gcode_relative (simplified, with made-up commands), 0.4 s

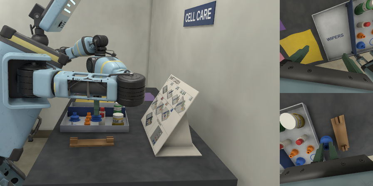R 325 -132 118, 1 -1 -100, -37 -93 1, 18. L 469 268 207, 0 -1 -100, -77 -64 1, 110. Base. Camera -8 -1172 462, 45 86 -22, 89 -45 5

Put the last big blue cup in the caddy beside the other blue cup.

T1 G91 G1 X-36.4 Y69.0 Z-2.5 A0.1 B0.3 C0.0 S17.3
